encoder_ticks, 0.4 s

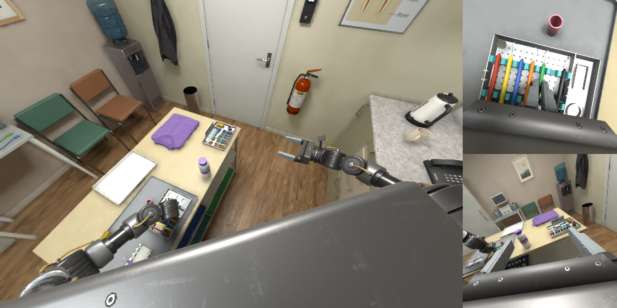R joints -10 57 -16 94 -14 31 -131, 478 -378 298, 69 71 -16, 70 -70 -15, 110. L joints 18 27 -62 86 -26 -78 -44, 403 255 32, 26 33 -91, 78 -63 0, 7. Torso joints 933. Base. Camera 119 -19 881, 54 -15 -83, -26 -96 0
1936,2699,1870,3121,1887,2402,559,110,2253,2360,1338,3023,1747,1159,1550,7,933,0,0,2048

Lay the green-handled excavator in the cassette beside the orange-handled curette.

1936,2699,1870,3121,1887,2402,559,110,2257,2361,1327,3019,1754,1164,1553,22,933,0,0,2048
